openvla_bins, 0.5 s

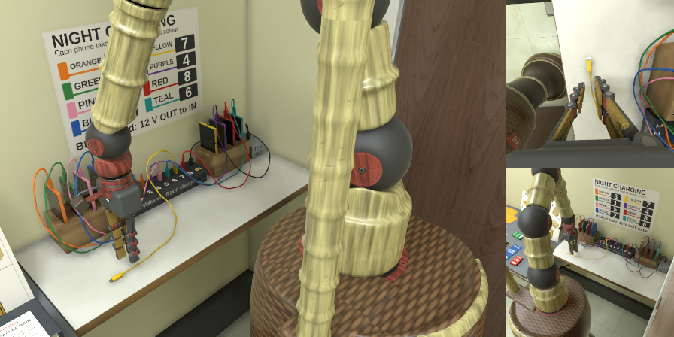R -272 181 951, -1 86 51, -72 -36 60, 21. Base. Camera 695, 0 -86 -51

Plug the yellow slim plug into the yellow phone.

115 148 125 128 122 124 40 128 128 128
